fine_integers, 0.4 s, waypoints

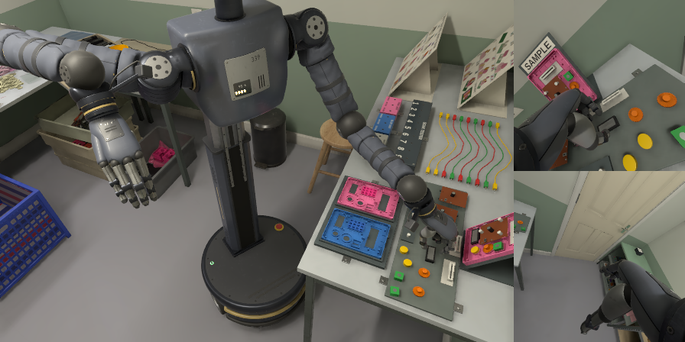R 331 -370 1266, 0 0 -100, 100 0 0, 96, tips 15 -12 123, 21 106 124, 4 106 125, -13 107 122, -28 104 102. L 621 283 850, -1 0 -100, -83 -56 0, 18, tips 15 -24 124, 15 -69 125, 7 -44 74, -10 -40 66, -21 -39 60. Base. Camera 900 -399 1740, -65 33 -68, 51 86 -7
33059,-37016,126553,-22214,-22206,12,9600,1494,-1205,12306,2111,10566,12424,395,10633,12532,-1254,10669,12162,-2815,10436,10222,62094,28321,85028,-27738,14731,134,1782,1477,-2357,12390,1489,-6911,12506,654,-4366,7448,-973,-4012,6633,-2141,-3910,5991,0,0,0

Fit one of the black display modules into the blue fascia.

33055,-37000,126566,-22214,-22208,9,9600,1492,-1200,12307,2112,10562,12425,393,10631,12533,-1256,10666,12164,-2816,10434,10224,62115,28306,82331,-27763,14744,6,1808,1457,-2342,12390,1464,-6939,12506,644,-4373,7402,-1055,-4019,6585,-2131,-3915,5978,0,0,4
